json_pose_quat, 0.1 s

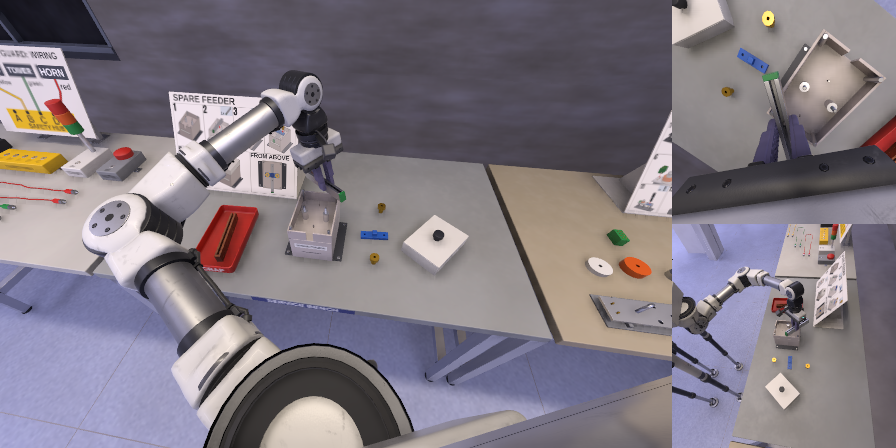R 737 -100 171, -5 -18 -98, -45 88 -14, 16. Base. Camera 247 -17 582, 64 -14 -75, -22 -98 0
{"arm": {"position": [0.737, -0.100, 0.171], "rotation": [0.046, 0.229, -0.969, 0.081], "gripper": 0.016}, "base": [0.000, 0.000, 0.000]}

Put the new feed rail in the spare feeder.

{"arm": {"position": [0.707, -0.076, 0.178], "rotation": [0.035, 0.008, -0.994, 0.101], "gripper": 0.007}}
